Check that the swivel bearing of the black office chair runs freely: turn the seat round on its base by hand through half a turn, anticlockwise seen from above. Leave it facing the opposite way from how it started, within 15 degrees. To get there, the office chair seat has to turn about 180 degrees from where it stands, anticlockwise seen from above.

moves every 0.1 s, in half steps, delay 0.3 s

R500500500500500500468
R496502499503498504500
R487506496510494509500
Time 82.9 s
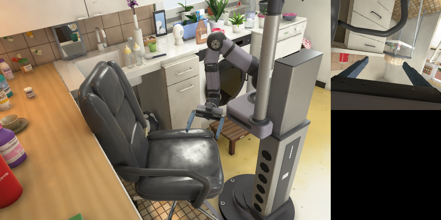C533 R523676463463512408593509464128e552591528

R476510492516488513500
R465512488521484519500
R457516485527480526500
R448520482534476531500
R440520480536476533500
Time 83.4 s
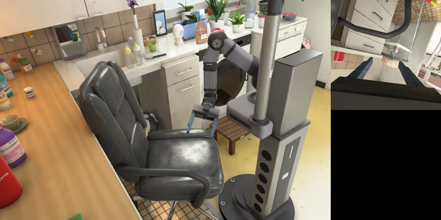C533 R518678461469519407594521473096e553589525

R438520480538476532500
R438520480538476534500
R436520480538476534500
R434522481538478536500
R434524481538478536500
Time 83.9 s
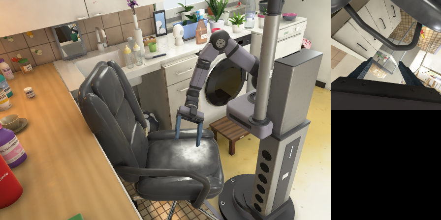C533 R502683456482542411585552508096e554587517

R432524483538478534500
R430524483536480535500
R428524482537480536500
R428524480537480538500
R426526480537480538500
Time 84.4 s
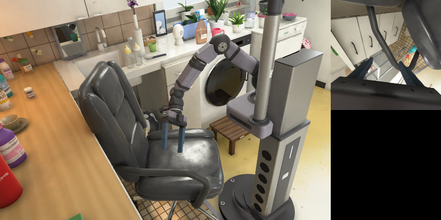C533 R486689451483564425562566543096e552588510

R426524480535480539500
R430522479533482537500
R440518480528484532500
R453514484520488525500
R465510488513492520500
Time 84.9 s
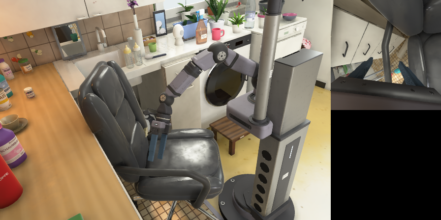C533 R466695445471578445527562574096e548595501

R480506491508494513500
hold
R498500500
hold
hold
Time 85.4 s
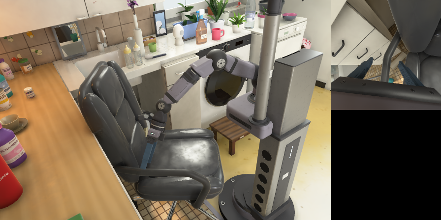C533 R456698441461580454508553584096e546600495

R497512496
R492528487
R486544478
R481552473
R481552473
R484544474
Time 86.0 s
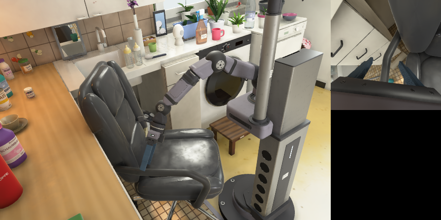C533 R455701440461580454509553584096e544603494

R487534480500500502500
R489526486
R494514491
R497504494
R500500498
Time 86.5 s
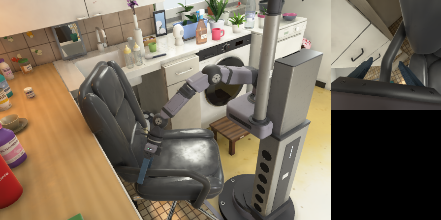C533 R451713434461580454509553584096e539616489

R500500500500500500460
R500500500500500500460
R500500500500500500460
R500500500500500500460
R500500500500500500460
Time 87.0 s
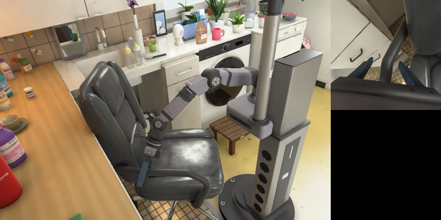C533 R450715432461580454509553584082e539618489

R499496496500500500490
R499496496500500500490
R499496496500500500490
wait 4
R511498492500496500500
R525498490500490500500
R546500482500484500500
R560500480500478500500
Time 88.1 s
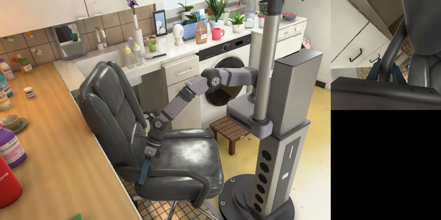C533 R450716433461580454508553584036e539618489

R573500478500474500500
R584500480500470500500
R596500482500466498500
R603500487500464498500
R607500494502462498500
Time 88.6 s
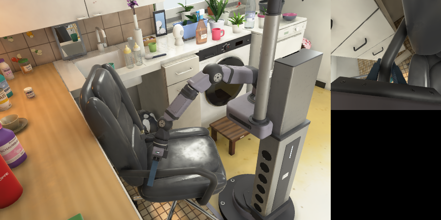C533 R464716428469579447493553584036e542610488

R606500501502462498500
R603498507500462498500
R602498513500462498500
R601498522500462498500
R600498528500462498500
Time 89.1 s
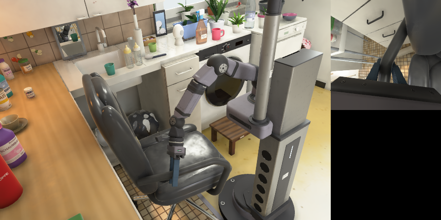C533 R491716426488580441466553578036e547601489

R597498536500462498500
R594498541500462498500
R591498550500460498500
R588498554500460498500
R583498561500460498500
